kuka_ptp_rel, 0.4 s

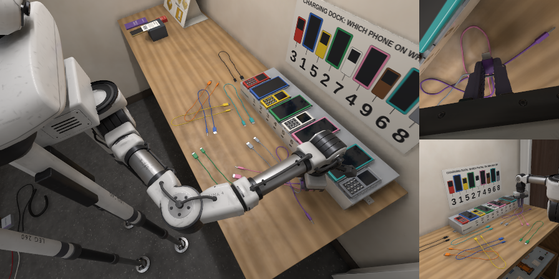R joints 80 88 -88 81 88 -91 32, 698 -379 56, 1 0 -100, -52 -85 0, 15. Torso joints 599. Base. Camera 383 -518 737, 15 55 -82, 89 -44 -13

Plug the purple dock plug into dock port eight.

PTP_REL {A1 -2.92, A2 -0.90, A3 -0.88, A4 2.66, A5 -0.47, A6 0.79, A7 -21.10}
GRIP(0.0)
